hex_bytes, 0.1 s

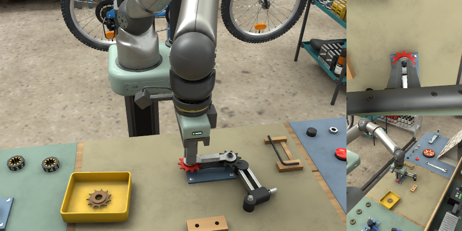R 30 494 502, 0 100 0, -14 0 99, 8. Base. Camera 1426, -1 62 79, 100 1 0

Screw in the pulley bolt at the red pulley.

7FC7FD7FF804809ADBFFF800800800
